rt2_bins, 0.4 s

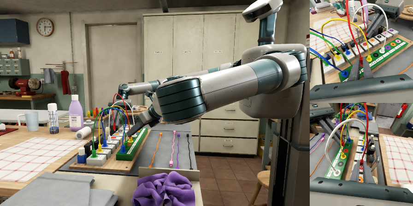R 765 -28 105, -3 76 -65, 100 3 -1, 12. L 647 83 102, 69 -32 -65, -42 -91 0, 12. Base. Camera 405 964 387, 14 -98 -16, -99 -15 0

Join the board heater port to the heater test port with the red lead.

0 128 129 117 129 128 128 255 129 128 117 128 128 128 255 128 128 128
